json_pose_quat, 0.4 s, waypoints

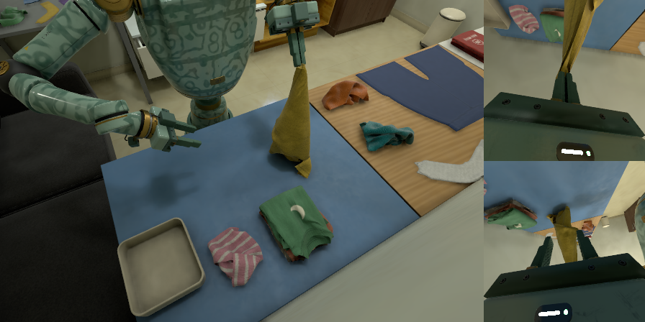R 401 -182 231, 9 78 -62, -99 11 -1, 46. L 435 108 403, 70 -11 -71, 15 99 0, 2. Base. Camera 840 -266 746, -49 27 -83, 46 89 2
{"right": {"position": [0.401, -0.182, 0.231], "rotation": [0.328, -0.602, 0.670, 0.287], "gripper": 0.046}, "left": {"position": [0.435, 0.108, 0.403], "rotation": [0.383, 0.072, 0.921, -0.028], "gripper": 0.002}, "base": [0.000, 0.000, 0.000]}

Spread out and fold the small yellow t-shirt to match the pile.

{"right": {"position": [0.397, -0.186, 0.210], "rotation": [0.337, -0.598, 0.662, 0.299]}, "left": {"position": [0.433, 0.065, 0.385], "rotation": [0.359, 0.072, 0.930, -0.025], "gripper": 0.004}}
